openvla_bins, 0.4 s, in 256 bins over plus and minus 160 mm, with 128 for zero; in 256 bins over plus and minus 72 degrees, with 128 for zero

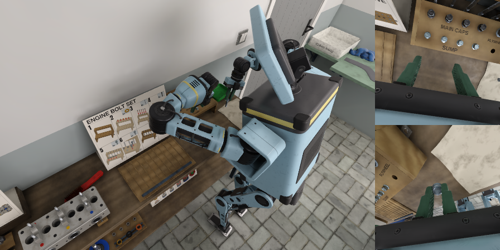R 245 -162 1301, -26 82 50, 94 10 33, 16. L 54 -94 1159, -20 49 85, 77 -46 45, 60. Base. Camera 1002, 7 -65 -76

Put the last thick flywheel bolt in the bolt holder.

74 109 103 169 111 107 0 107 169 65 126 129 127 138 128 128 128
